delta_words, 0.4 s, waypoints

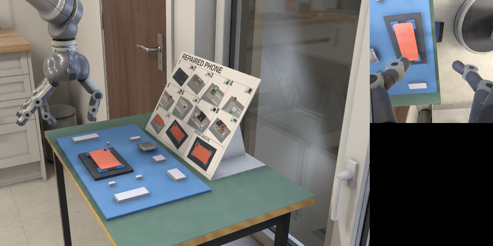R -300 385 1038, 0 100 0, -94 0 -35, 79, tips 0 -52 176, 30 125 157, 0 50 178, -30 125 157. Base. Camera 553, 0 36 93, 100 0 0

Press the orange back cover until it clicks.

done
